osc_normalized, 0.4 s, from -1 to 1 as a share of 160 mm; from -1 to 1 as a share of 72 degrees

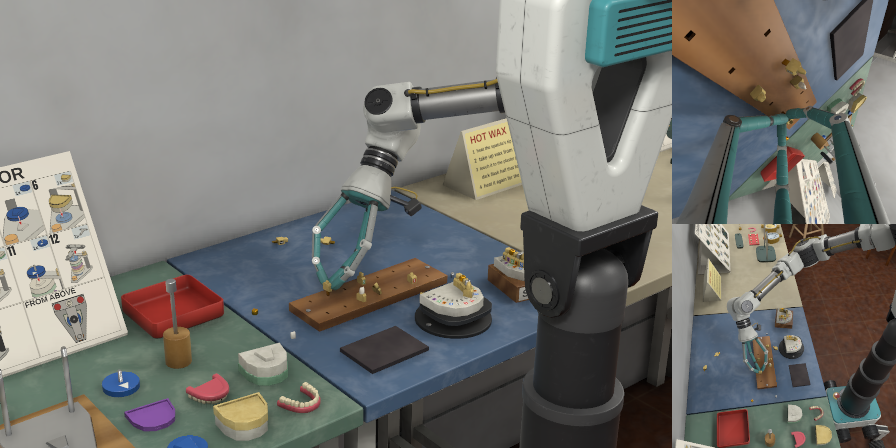R 550 -23 35, -23 62 -75, -29 69 66, 1, tips 0 1 196, 10 4 198, -9 1 197. Base. Camera -753 878 869, 74 -52 -42, -58 -82 -1

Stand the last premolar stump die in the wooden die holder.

[0.002, -0.002, -0.016, 0.000, 0.000, 0.000, 1.00, 0.000, 0.000, 0.000, 0.000, 0.000, 0.000, 0.000, 0.000, 0.000, 0.000, 0.000, 0.000]
